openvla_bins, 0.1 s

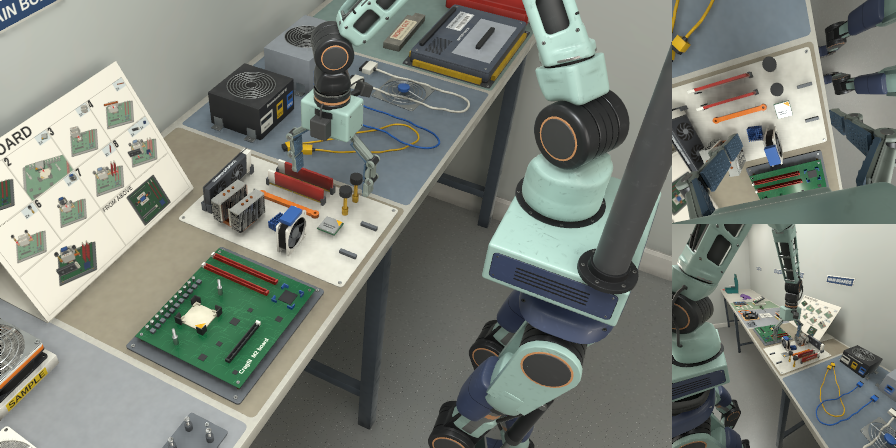R -7 -82 1384, 0 74 68, 87 33 -36, 138. Base. Camera 1008, 2 -73 -68

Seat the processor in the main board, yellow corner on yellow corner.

128 131 131 128 127 127 255 128 128 128
